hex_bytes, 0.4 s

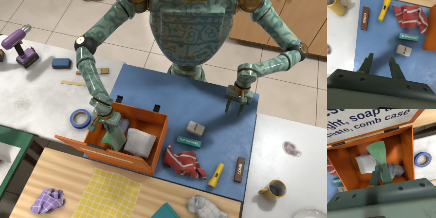R -258 1149 526, -2 100 -9, -96 1 28, 8. L 295 1169 618, -14 93 -35, -93 0 36, 46. Base. Camera 1368, -2 88 48, 100 2 0

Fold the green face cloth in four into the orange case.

7E78F88DF8CB80D805F3880080080080080080095A800800800
